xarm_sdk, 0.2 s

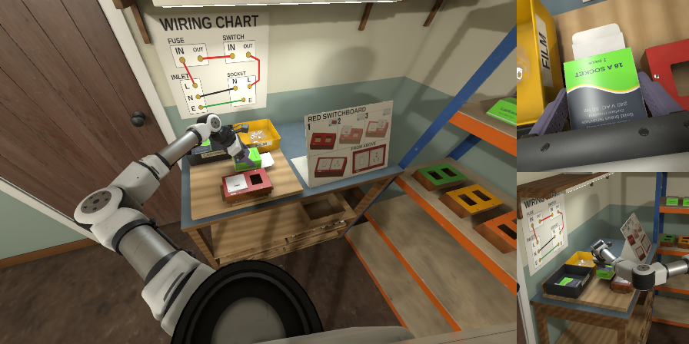R 803 -34 98, 11 -58 -81, -99 -17 -1, 85. Base. Camera 249 -9 600, 67 -8 -74, -12 -99 0
arm.set_servo_cartesian([803.2, -33.7, 97.6, -179.3, -36.3, -80.8])
arm.set_gripper_position(656)
base.move(0.0, 0.0, 0.0)

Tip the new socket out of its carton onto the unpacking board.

arm.set_servo_cartesian([803.5, -36.3, 99.5, -179.0, -33.3, -81.0])
arm.set_gripper_position(627)
